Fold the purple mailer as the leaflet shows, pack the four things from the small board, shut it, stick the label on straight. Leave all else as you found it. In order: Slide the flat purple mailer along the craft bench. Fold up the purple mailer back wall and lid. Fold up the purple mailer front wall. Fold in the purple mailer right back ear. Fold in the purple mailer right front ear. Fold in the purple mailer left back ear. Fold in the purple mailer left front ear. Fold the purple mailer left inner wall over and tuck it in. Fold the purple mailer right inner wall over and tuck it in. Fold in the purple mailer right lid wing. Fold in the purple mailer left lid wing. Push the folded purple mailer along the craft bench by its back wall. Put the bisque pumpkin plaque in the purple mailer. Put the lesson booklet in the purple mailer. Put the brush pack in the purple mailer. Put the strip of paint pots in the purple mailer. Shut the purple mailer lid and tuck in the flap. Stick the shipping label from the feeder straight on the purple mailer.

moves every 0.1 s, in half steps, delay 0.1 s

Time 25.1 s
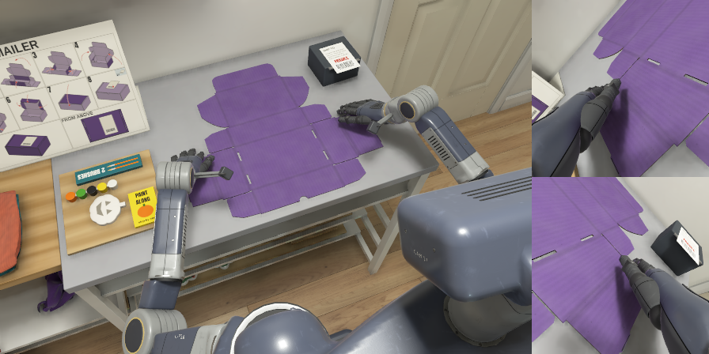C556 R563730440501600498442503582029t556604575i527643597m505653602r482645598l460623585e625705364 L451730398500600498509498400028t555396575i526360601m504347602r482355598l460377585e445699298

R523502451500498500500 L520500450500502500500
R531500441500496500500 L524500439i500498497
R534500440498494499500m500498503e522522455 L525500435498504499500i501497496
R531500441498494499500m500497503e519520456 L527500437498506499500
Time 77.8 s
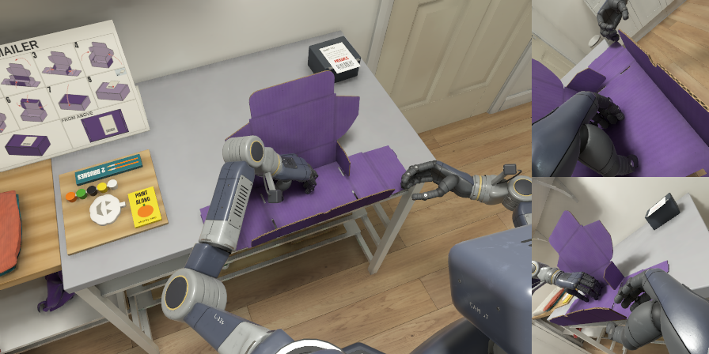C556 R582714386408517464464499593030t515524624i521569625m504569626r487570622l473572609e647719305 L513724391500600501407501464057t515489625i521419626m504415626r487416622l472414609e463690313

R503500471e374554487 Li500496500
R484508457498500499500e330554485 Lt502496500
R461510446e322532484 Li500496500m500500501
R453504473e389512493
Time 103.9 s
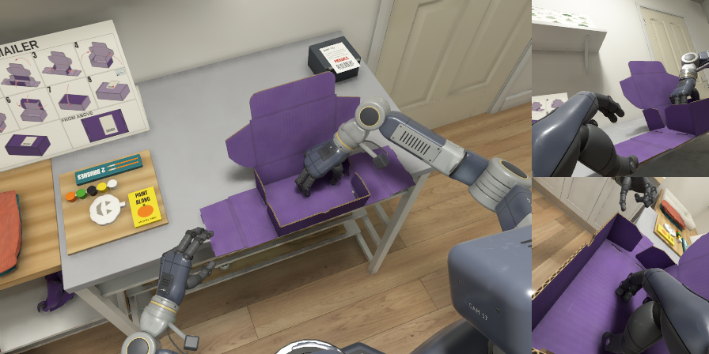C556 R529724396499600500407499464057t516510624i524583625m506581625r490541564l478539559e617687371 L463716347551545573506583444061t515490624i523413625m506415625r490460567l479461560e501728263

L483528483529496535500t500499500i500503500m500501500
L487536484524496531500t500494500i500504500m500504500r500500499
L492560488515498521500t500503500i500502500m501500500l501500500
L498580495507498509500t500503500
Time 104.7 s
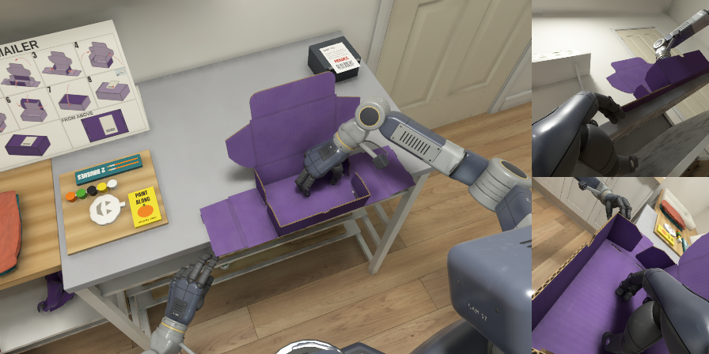C556 R529724396499600500407499464057t516510624i524583625m506581625r490541564l478539559e617687371 L463740347536540584485592463057t515489624i524417625m506417625r490460566l479461559e502729263

L541464527490500505500
L510430508484504507500
L492414503479512511500m500499500
L489410513476522512500e415492482
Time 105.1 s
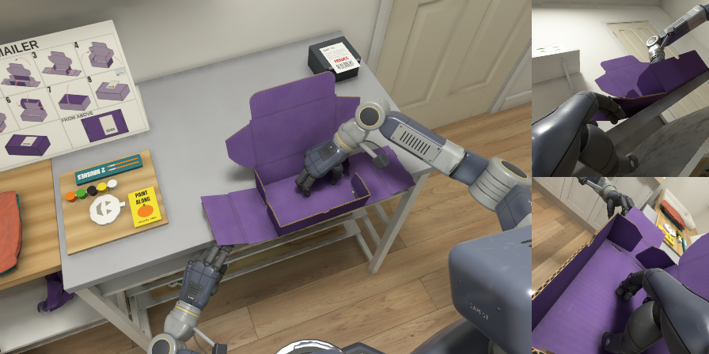C556 R529724396499600500407499464057t516510624i524583625m506581625r490541564l478539559e617687371 L471731352537548580480588456057t515489624i524417625m506418625r490460566l479461559e509729265

L489408534476534512500
L497410551476542517500
L518416554474546522500
L531430547473542524500i500499500
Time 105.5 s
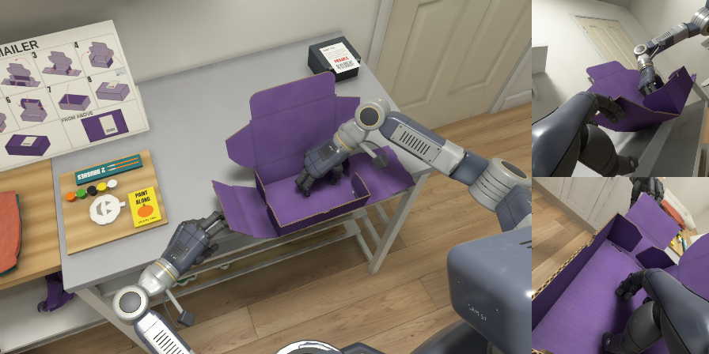C556 R529724396499600500407499464057t516510624i524583625m506581625r490541564l478539559e617687371 L469715357547564560460577449057t515489624i524417625m506417625r490460566l479461559e482724263

L534450535481534522500
L533466526486528518500e436444544
L532474523489528517500m501499500
L537478525489528517500
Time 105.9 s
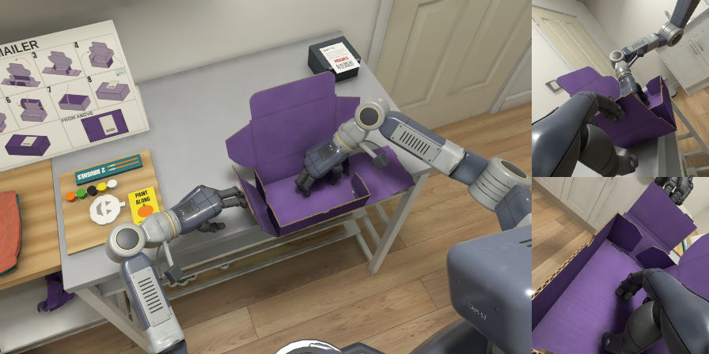C556 R529724396499600500407499464057t516510624i524583625m506581625r490541564l478539559e617687371 L476703364548580535435560453057t515489624i524417625m506417625r490460566l479461559e460709274

L550486532491532518500
L559494536491530518500
L560502532492518516500m500499500
L559508525494504515500e499486530
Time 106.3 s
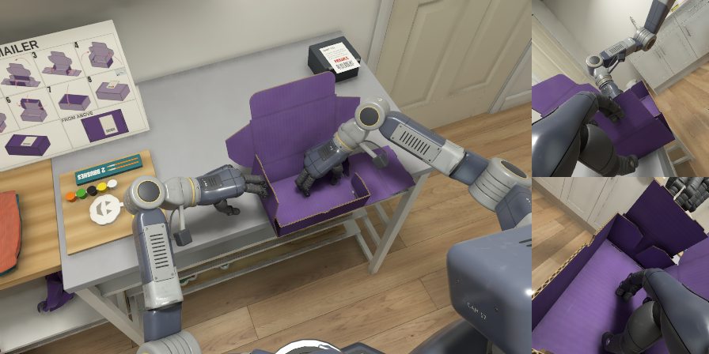C556 R529724396499600500407499464057t516510624i524583625m506581625r490541564l478539559e617687371 L486700370543588518418547466057t515489624i524417625m507417625r490460566l479461559e453699287

L552518520498500512500e504496517
L545528517496500509500e509504514
L541534516497500507500e512508513
L535534514496500509500i500497500m499499500
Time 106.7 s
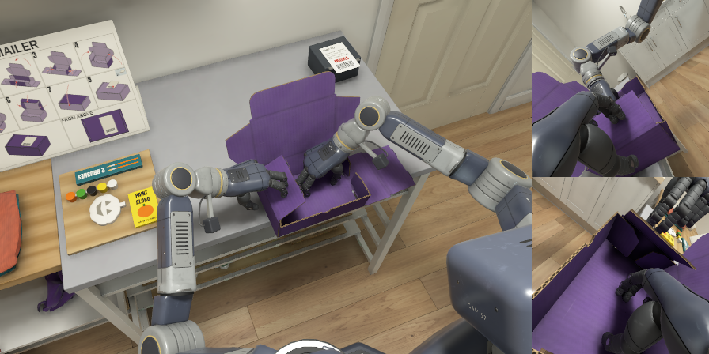C556 R529724396499600500407499464057t516510624i524583625m506581625r490541564l478539559e617687371 L498705375534593513413537466056t515489624i523418625m507417625r490460566l479461559e454697293

L525534512494500515500
L516534508492498520500i500499500
L509534505491498522500i500501500m500497501
L506532502492500520500i500501500m500498502
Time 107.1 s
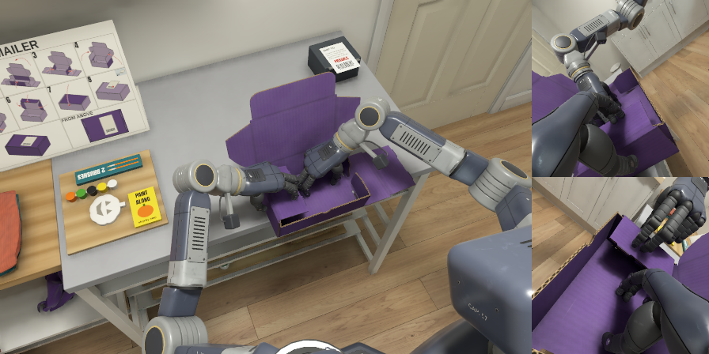C556 R529724396499600500407499464057t516510624i524583625m506581625r490541564l478539559e617687371 L502711377524597510410526465058t515489624i524416625m506417624r490460566l479461559e455697296

L502524501493500512500m500499502
L500514500495500507500
Lm500502501
hold
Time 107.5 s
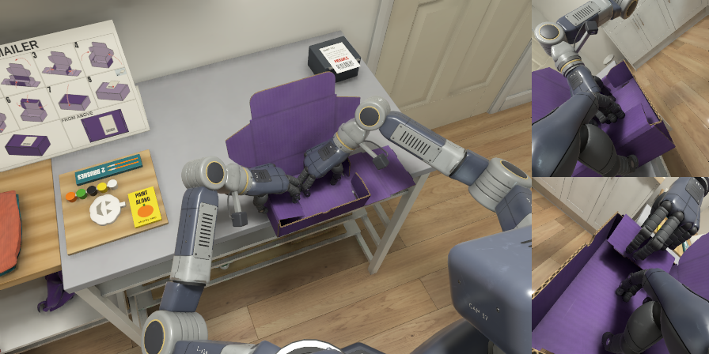C556 R529724396499600500407499464057t516510624i524583625m506581625r490541564l478539559e617687371 L503713377517598507409519464059t515489624i523417625m506414625r490460566l479461559e455695297

R505512498m500502500r500500501 Lm500503501
R510474491t499498501i500503501m500505501
R517432485496504500500t499493500i500506500m500509500l501500501 Lm500503501
R527402485484516509500t500491500i500508499m500509500r500500501e533480504 Lm500504500
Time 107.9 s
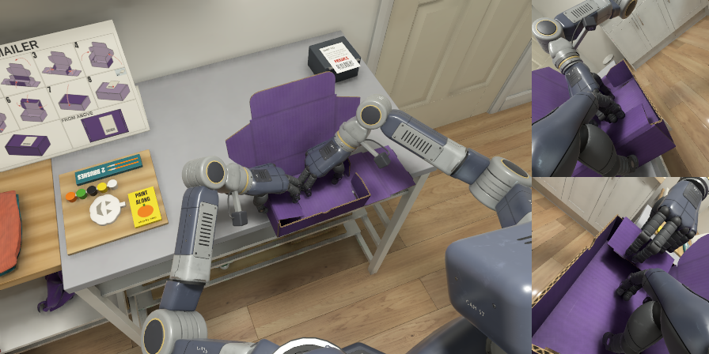C556 R530721395500600499407500464060t515509624i523585626m506584625r490541565l478539559e618687371 L503714377517598507409519464059t515489624i524417625m506414626r490460566l479461559e455695297

R539410489471528514500i500506499e545492496 L497506497
R537438497465534519500i500503500m500503500 Lm500503500
R533466504462536520500 Lm500502500
R527484508460536521500 Lm500501500
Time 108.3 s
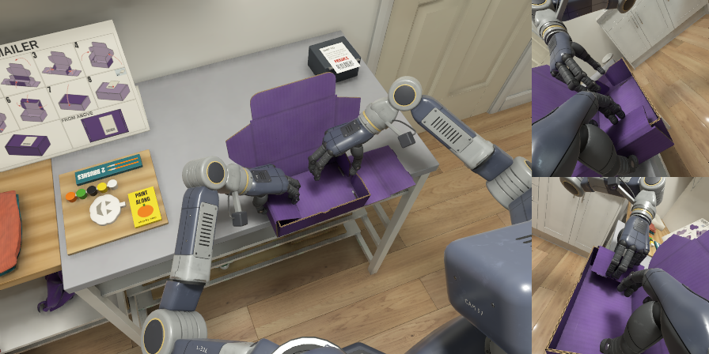C556 R536704393486597480402483486075t515501624i524592625m506592625r490541566l479539560e626686370 L502714377516598506408517464057t515490624i524417625m506418626r490460566l479461559e455695297

R523494507460536521500
R522496509460536519500
R522496509460536519500
R523500507460536519500e523544453 Lm500500499
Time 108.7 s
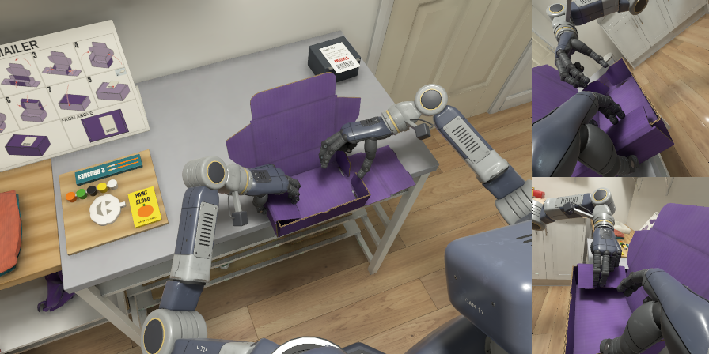C556 R541702394464583459407470521076t515501624i524592625m506592625r490541566l479539560e633696362 L502714377516598506408517464057t515490624i524417625m507418626r490460566l479461559e455695297

R525500508462536520500e522544449
R525500508462536520500e517544446
R525500508460536519500
R521502506460536519500 Lm500500501
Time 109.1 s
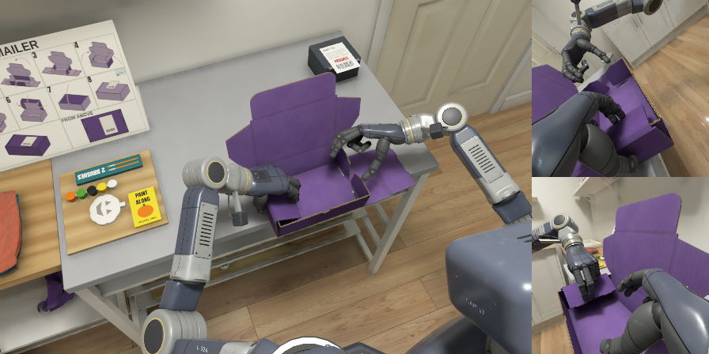C556 R545701396440562450422468554076t515501624i524592625m506592625r490541566l479539560e637706351 L502714377516599506408517464058t515490624i524417625m507417625r490460566l479461559e455695297

R517506505462538520500
R513512505462538520500
R507518505460536519500 Lm499500500
R499524504460536519500
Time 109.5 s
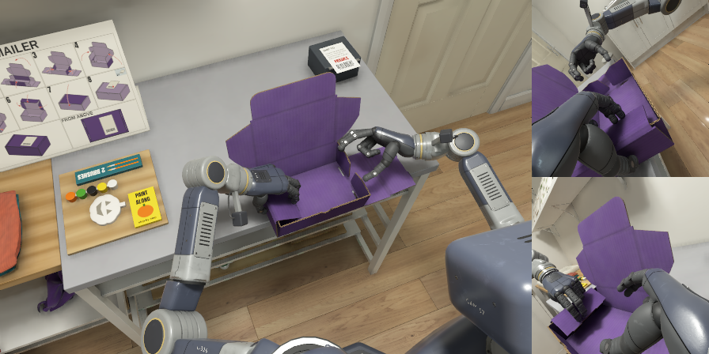C556 R548701398421540455443476579076t515501624i524592625m506592625r490541566l479539560e637716336 L502714377516598506408517464058t515490624i524417625m507417626r490460566l479461559e455695297

R494526504467532517500
R497522503481518510500
R500520500
R500520500
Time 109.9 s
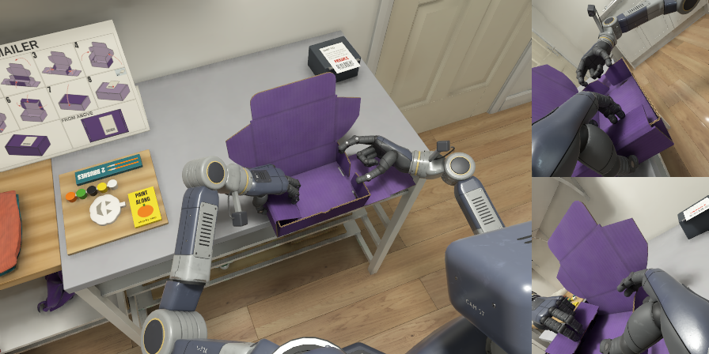C556 R547706399408520466464492593076t515501624i524592625m506592625r490541566l479539560e631724324 L502714377516598506408517464058t515490624i524417625m506416626r490460566l479461559e455695297

R500516500
R498512499 Lm501501500
hold
Rt496499500m498500500
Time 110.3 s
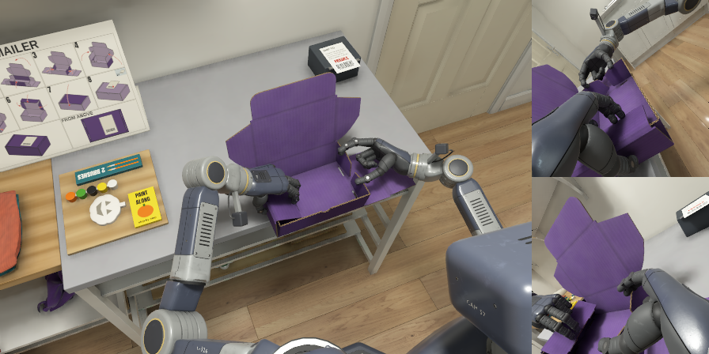C556 R547708400408520466464491593075t518502624i524592625m508592625r490541566l479539560e630724323 L502714377516598506408517464058t515490624i524417625m506416626r490460566l479461559e455695297

Rm497500500
Rt496506500i500495500m498495500 Lm500501499
Rt497505500
R499508497i500495500m498495500
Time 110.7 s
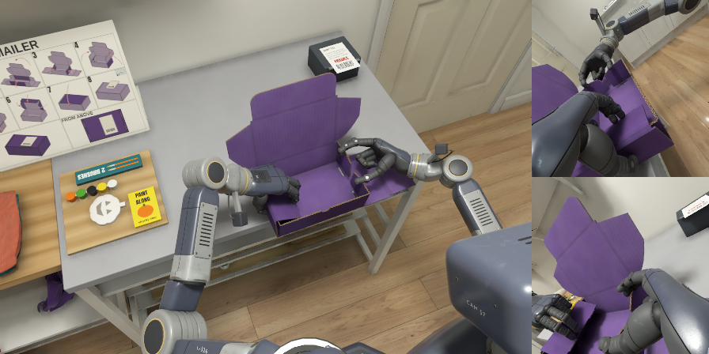C556 R547708400408520466464491593069t517505625i523589625m508590625r490541566l479539560e630724323 L502714377516598506408517464058t515490624i524417625m506417625r490460566l479461559e455695297

R497508497t498502500i500499500m498499500
R497508497t498506500i500497500m498497500r500500498l500500498
R497508497t498509500i500496500m498496500r500500497e507496505 Lm500500501
R496508499i500495500m498496500l501500497
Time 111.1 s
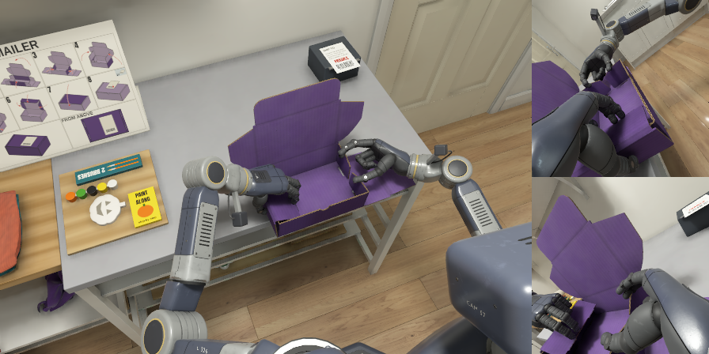C556 R546709400408520467464491593062t517509625i523586625m508586625r490541566l479539559e630724323 L502714377516598506408517464058t515490624i524417625m506417625r490460566l479461559e455695297

R498508499t499503499r500500497
Rt499499499i500499500m498501500r500500497l500500498
Rt499497500i500501500l500500498
Rt499496500i500502500r500501498l500501499 Lt500499500
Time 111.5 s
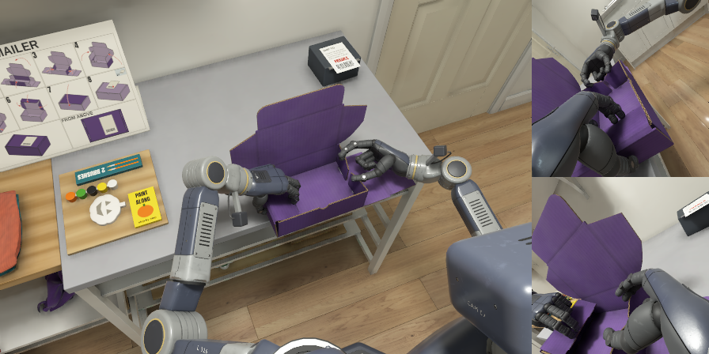C556 R546709399408520466464491593051t517515624i523582625m508581625r490541561l479539556e630724323 L502714377516598506408517464058t515490624i524417625m506417625r490460566l479461559e455695297

Rm499503501r500501500
Rt498496500r500500501l500500501
Ri500501500r500500502l500500502
Rm498502500r500500502
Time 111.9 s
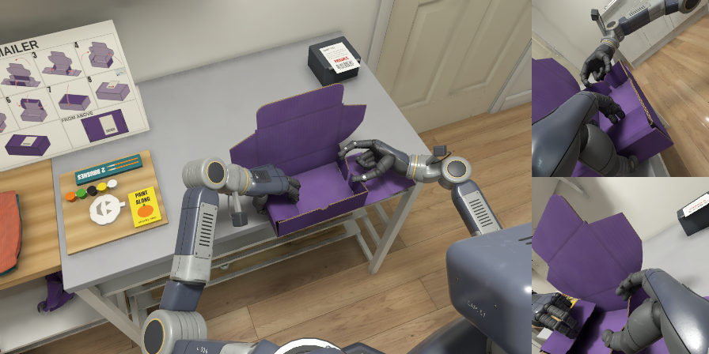C556 R546709399408520466464491593055t517513624i523584625m508583625r490541561l479540555e630724323 L502714377516598506408517464058t515490624i524417625m506417625r490460566l479461559e455695297

Rt498497500r500500502l500500502 Li500505500
Rm498502500 L500504500498500506500
L499508502496500511500t500500499i500501500
Rr500500501 L499508504495500513500t500489499i500502500m500505499r500500499
L497508503495500513500t500490500i500502500r500500497l500500498
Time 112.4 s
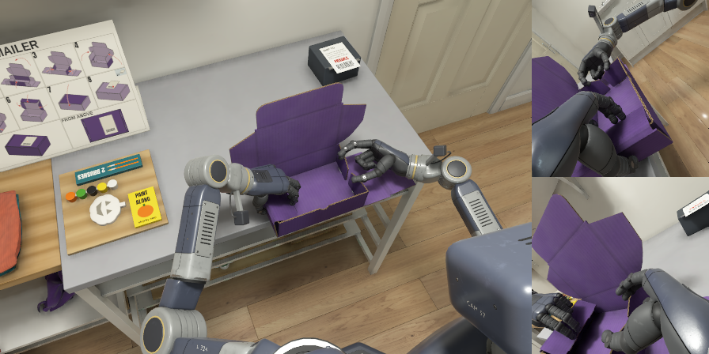C556 R546709399408520466464491593056t517512624i523584625m508583625r490541564l478540558e630724323 L502715377512599505408513464057t515490624i524420625m506417626r490460566l479461559e455694298

L496504500t500492500i500504500
L496500499499500504500t500493500i499506500m500505500
Rl500500501 L496500499t499493499i499507499m500505499r500499498l500499499
L496500499499500502500t499492499i499507499m500506499l500499499
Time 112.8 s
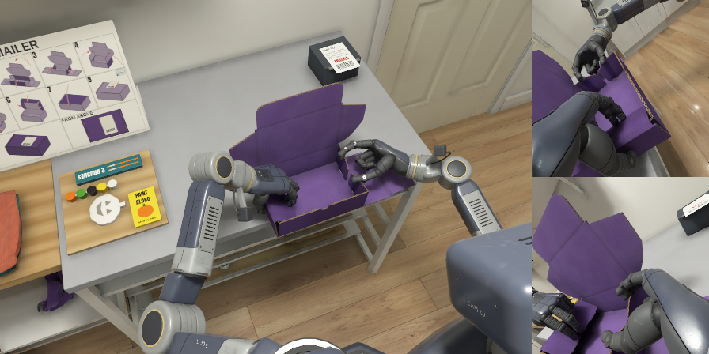C556 R546709399408520466464491593056t517512624i523584625m508583625r490541564l478540558e630724323 L501716377506600502407507464048t516484624i524421625m506421625r490460564l479461558e454692300

L494498498499500502500t499490499i500507499m500506499r500499498l500499498
L494498498499500504500t500489498i500507499m500506499
L496498500t500489498i500507499m500506499
L496498499501500503500t500489498i500508499m500507499r500500499
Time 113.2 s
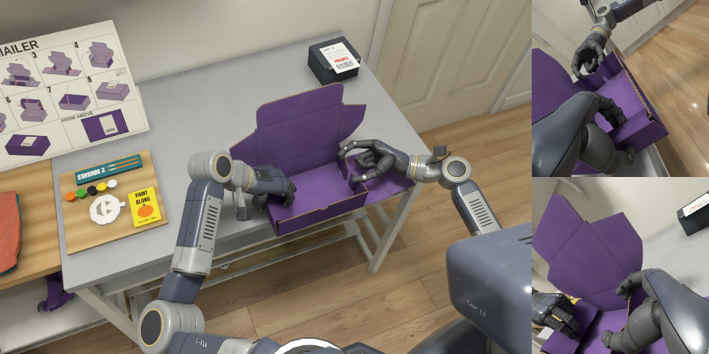C556 R546709399408520466464491593056t517512624i523584625m508583625r490541564l478540559e630724323 L500716377505600501407505463037t515478624i523427625m507426624r490459562l478460556e454691300

L496498499501500503500t500489498i499508499
L498498499499500502500t500488498i499508499m499506500r500500499l501500499
L498498499t500487497i499508498m499506499r500499499
L498500499499500502500t500486496i500508498m500507499l500500499
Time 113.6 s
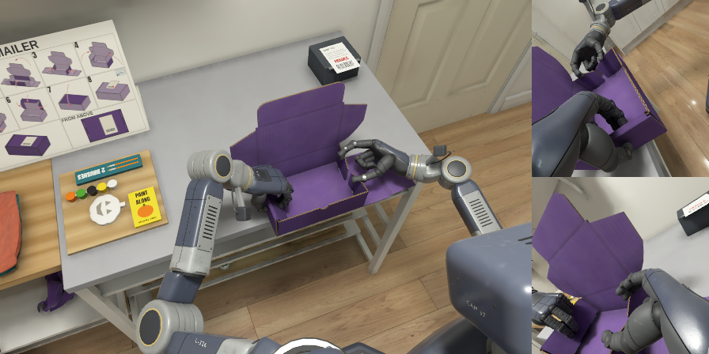C556 R546709399408520466464491593056t517512624i523584625m508583625r490541564l478540559e630724323 L499716377503600501407503463025t516472623i523432624m507432624r490459561l478460555e454691300

L498500499t500485495i500509498m500507498r500499499e495490502
L498500499499500502500t500485496m500506499l500500499
L496500499499500502500t500484495i499507498m500505498r500500499
L497500497499500502500t500483495i499507499m500505499
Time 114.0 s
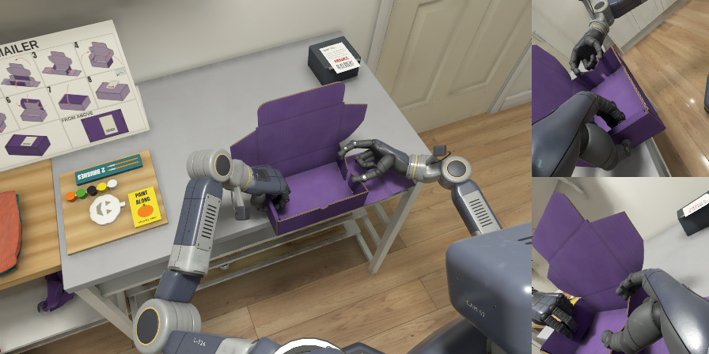C556 R546709399408520466464491593056t517512624i523584625m508583625r490541564l478540559e630724323 L498716377501600501407502463012t516467622i523439623m506439623r490458560l478460554e453690300

Lt500482494i499508498m500506498r500500499
L498498499t500482493i499509497m500507498l500499499
Lt501480492i499509497m499507498r500500499
Lt501479491i498509497m499507498
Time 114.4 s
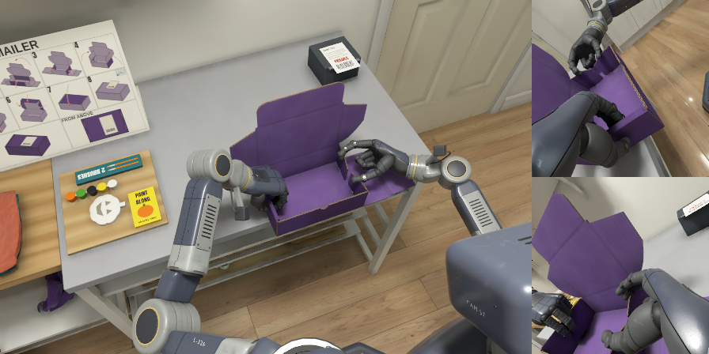C556 R546709399408520466464491593056t517512624i523584625m508583625r490541564l478540559e630724323 L497716376500600500407500464005t515463622i523443623m506442623r490457559l478459553e453689300

Lt501477491i498510497m499507498r500500499
Lt501476490i498511496m500508497r500500499l500500499
Lt502475489i499512496m500510496
Lt502473488i498514495m500511495r500500499
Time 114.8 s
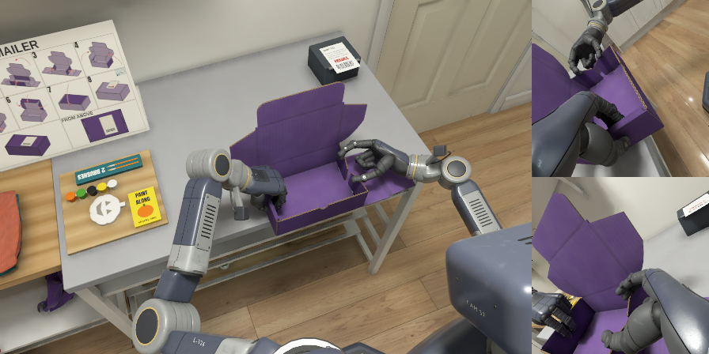C556 R546709399408520466464491593056t517512624i523584625m508583625r490541564l478540559e630724323 L497716376500600500407500464003t515462623i523443624m506443624r490457558l478459552e453689300

L503502499t501476490i498511496m499510496r499500499
L501508498499500502500t500481493i498508497m499507498r499500499l500500499
L501512498t500485494i499506497m499505498r500500499
L501516498t500488495i500505498m500504498
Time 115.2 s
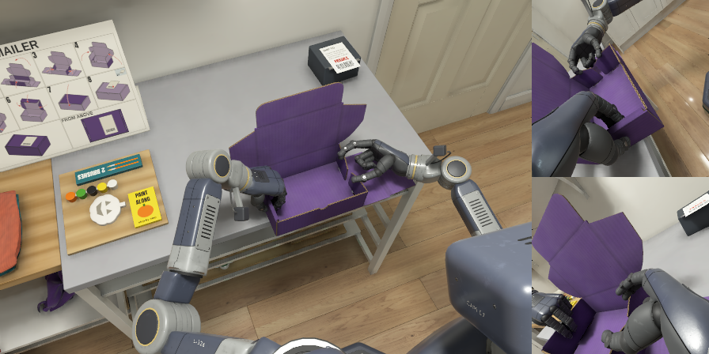C556 R546709399408520466464491593056t517512624i523584625m508583625r490541564l478540559e630724323 L497717376500600500407500463003t515462623i523444625m506443624r490457557l478459551e453690300

L500522500t500489496m500503499
L500528500t499490497i500504499m500502500
L498534499t501491497i499503499m500503499
L499538497t502491497
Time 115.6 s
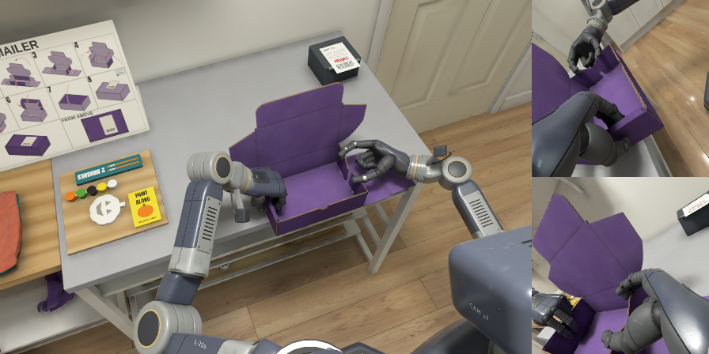C556 R546709399408520466464491593057t517512624i523584625m508584625r490541564l478540559e630724323 L497718377500600502407501463005t514464623i524444624m506444624r490457555l478459551e453690300

L497540497m500502499
Lt501490498i500502500
L495536496i500501500
hold
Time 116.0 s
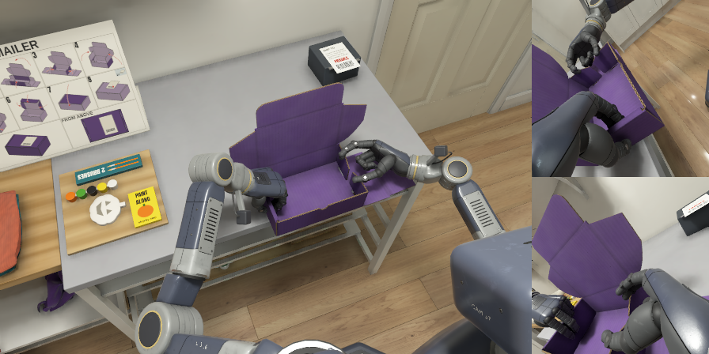C556 R546709399408520466464491593057t518512624i523584625m508584625r490541564l478540559e630724323 L497718377499600503407500464006t515466624i523445624m506445623r490457554l478459551e453691299

Lt501490497
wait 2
Lt501493498m500501500r500500501
Rr500499501 L495532496t500498500i500501500m500501500
Ri500499500m498500500l501499501 Lt500501500i500499500m500499500
Rt497498500r500500501 Lt500502500i500497500m500497500r500500501
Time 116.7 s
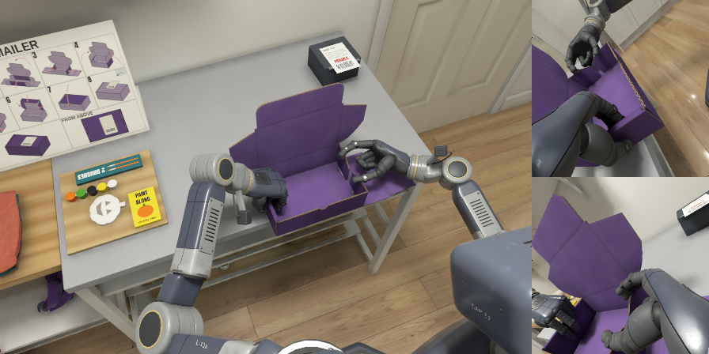C556 R546709399408520466464491593057t518512624i523584625m508584625r490540565l478540559e630724323 L498719377499600503407500464007t515468625i523445624m506445623r490457553l478459551e453691299

Rm498500500 L493530495493498497500t500502499i500495500m500495500
Lt500504500i500493501m500493501r500500503l500500501
Rt496497500m497500500 Lt500513499i501485501m500485501r500502509l501501504
Lt500521499i501478501m500478501r500502510l501503504
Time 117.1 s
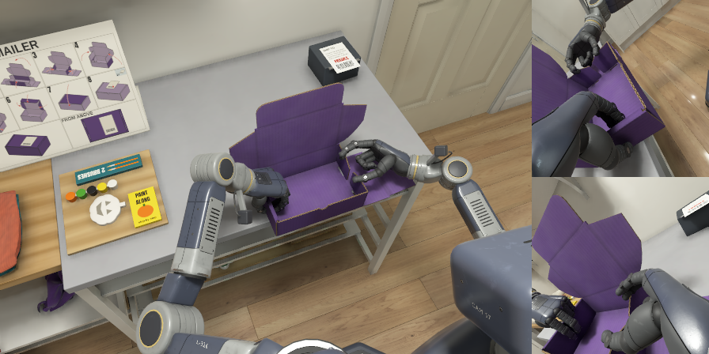C556 R546709399408520466464491593056t518512624i523583625m508583625r490540566l479539560e630724323 L498719377499600503407500464018t515472624i523439625m506439624r490457552l477459551e453691300

Rt495497500 Lt500516500i500481501m500481501r499502515l501501504
Rm497500501 L491530495
Rt495497500 Li500496500r499501514l501500502
Lr500500514
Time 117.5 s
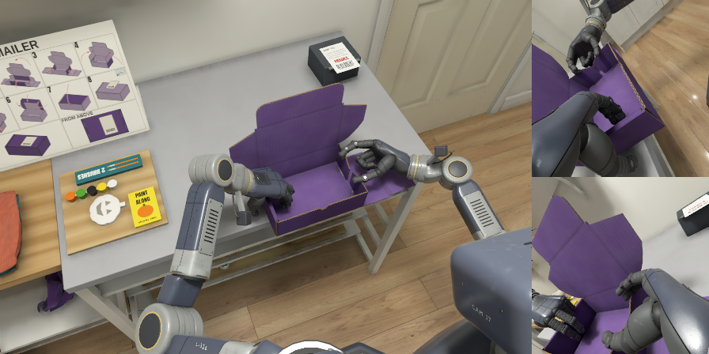C556 R546709399408520467464491593057t516512625i523583625m507583625r490540566l479539560e630724323 L497718377499600504407501464057t515490624i523418626m506418625r490460557l478460556e453691299

Rt495496499 Lr500498518l500500502
Lr499496517l500500502
Lr499496517
Lr499496517l501500501
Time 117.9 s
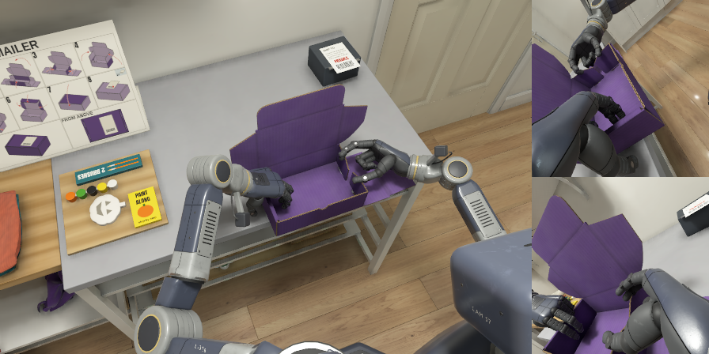C556 R546708399408520467464491593056t516511624i523583625m506583626r490540566l479539560e630724323 L497718376500600505407502463058t515490624i524417626m506417625r490461562l478461558e453691298

Rt495495499m498501499 Ll501500501
Lr500495516
R497506503
R497496503t495496500 Lr499495515
